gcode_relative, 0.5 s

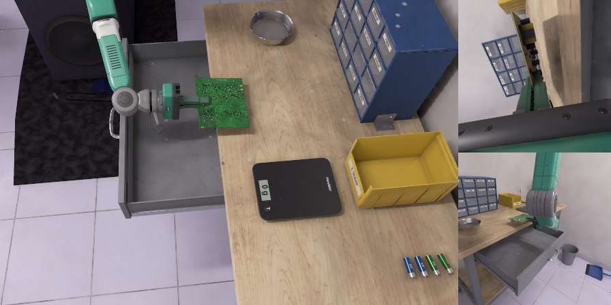R 203 -139 936, 99 0 -11, -11 0 -99, 2. Base. Camera 162 -890 1901, 8 51 -86, 99 -11 3

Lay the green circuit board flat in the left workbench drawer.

G91 G1 X-54.7 Y41.0 Z18.0 A-0.8 B5.0 C19.0 S0.0
